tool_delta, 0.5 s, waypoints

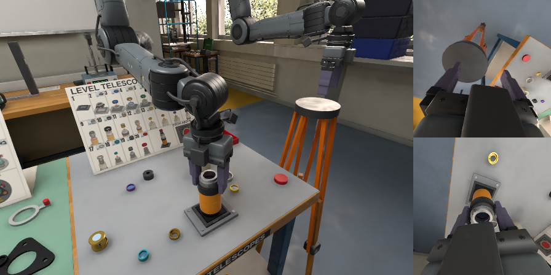R -6 323 373, 0 100 0, -89 0 46, 56. L 383 194 663, 0 100 0, -68 0 -74, 94. Base. Camera 1272, -2 48 88, 100 4 0

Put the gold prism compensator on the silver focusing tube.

R500500498500500501511 L500500499 B500500500
